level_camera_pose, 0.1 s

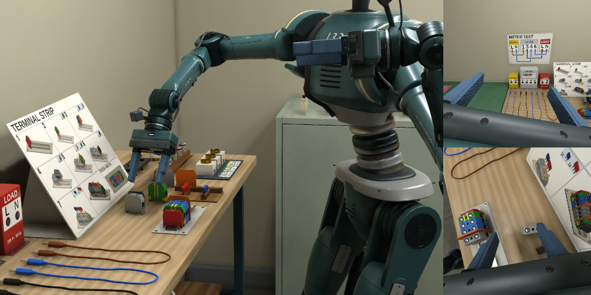R -196 511 1749, -21 83 -52, -92 1 39, 66. L 128 145 1195, -99 7 13, 14 26 96, 110. Base. Camera 602, 0 24 97, 100 2 0
R451628687479583448408501539066 L532536549401507513514526596110 B500500500

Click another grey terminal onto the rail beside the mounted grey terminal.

R444629690478586454410500544066
